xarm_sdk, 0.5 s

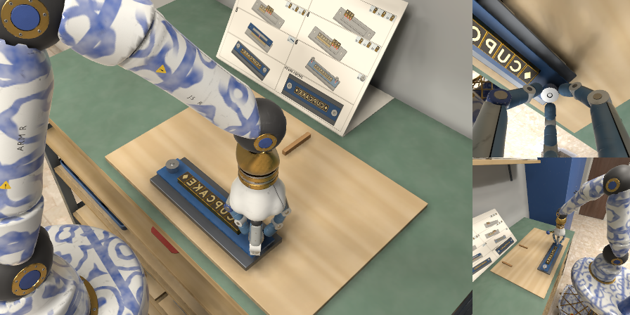R 411 -74 61, 0 0 -100, 35 -94 0, 29, tips 0 -23 146, 18 11 146, -21 10 147. Base. Camera 103 -476 778, 39 58 -72, 82 -58 -2
arm.set_servo_cartesian([411.0, -73.9, 61.3, -179.9, 0.2, 20.2])
arm.set_gripper_position(171)
arm.move_thumb(0.0, -23.1, 146.2)
arm.move_index(17.8, 10.9, 146.2)
arm.move_middle(-20.5, 10.0, 146.5)
base.move(0.0, 0.0, 0.0)

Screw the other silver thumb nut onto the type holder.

arm.set_servo_cartesian([410.6, -73.8, 61.4, -179.9, 0.0, 88.7])
arm.set_gripper_position(164)
arm.move_thumb(0.0, -21.7, 145.9)
arm.move_index(17.1, 10.2, 146.1)
arm.move_middle(-20.3, 9.9, 146.5)
